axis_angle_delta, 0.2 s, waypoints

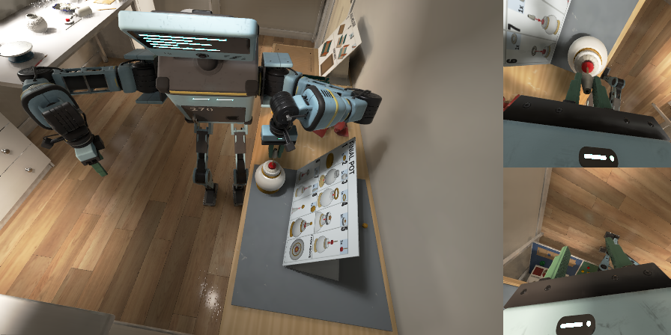R 411 -362 188, 1 0 -100, -87 -49 0, 66. L 363 237 210, -1 0 -100, 3 -100 0, 21. Base. Camera 893 116 853, -59 5 -81, 1 100 5

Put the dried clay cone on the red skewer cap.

right position: 0.0 0.0 0.0
left position: 0.2 -0.1 -0.8; rotation: -0.04 -0.93 -0.36 0.1; gripper: 1.7
base: 0.0 0.0 0.0
